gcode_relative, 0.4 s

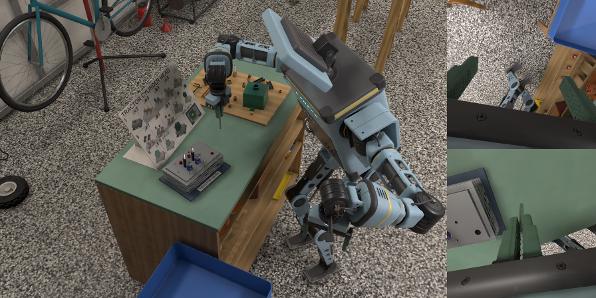R 429 -238 186, 0 0 -100, -88 -47 0, 5. L 374 511 257, 0 0 -100, 70 -72 0, 110. Base. Camera 897 1117 1399, -24 -67 -70, -93 37 -4

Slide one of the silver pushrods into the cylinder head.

T1 G91 G1 X78.7 Y45.0 Z13.9 A0.0 B0.0 C0.0 S0.4
